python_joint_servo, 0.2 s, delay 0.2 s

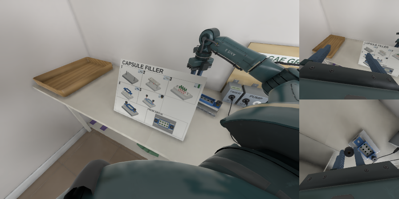R joints 71 75 -56 91 -95 106 24, 430 -478 1022, 0 0 -100, -18 -98 0, 28. L joints 98 54 -35 123 -97 86 23, 413 173 1360, 82 -46 -35, -56 -79 -26, 110. Torso joints 396. Base. Head -26 43. Camera 103 -36 1329, 65 -32 -69, -44 -90 0
right.servo_j([1.241, 1.313, -0.979, 1.582, -1.658, 1.843, 0.412])
right.gripper.move(0.028)
left.servo_j([1.708, 0.950, -0.608, 2.141, -1.700, 1.497, 0.405])
left.gripper.move(0.110)
torso.move(0.396)
base.move(0.000, 0.000, 0.000)
head.move(-0.457, 0.759)

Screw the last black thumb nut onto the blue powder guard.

right.servo_j([1.248, 1.326, -0.972, 1.572, -1.655, 1.855, 0.256])
right.gripper.move(0.024)
left.servo_j([1.709, 0.949, -0.609, 2.141, -1.700, 1.498, 0.405])
